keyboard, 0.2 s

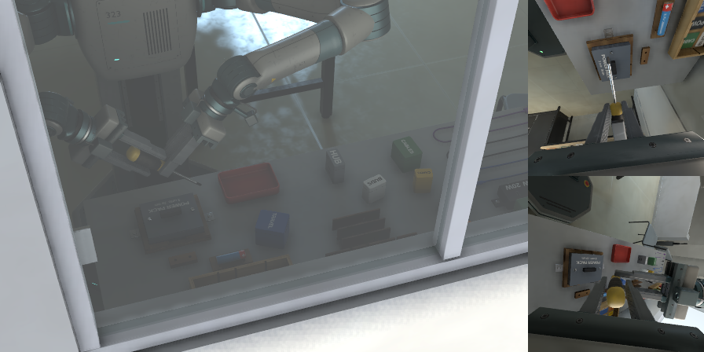R -252 1245 1303, 68 70 22, 68 -71 19, 43. L -227 1261 1310, -64 75 -19, 28 0 -96, 26. Base. Camera 1446, -1 70 71, 100 1 0

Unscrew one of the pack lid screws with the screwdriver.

R> x43 L> x26
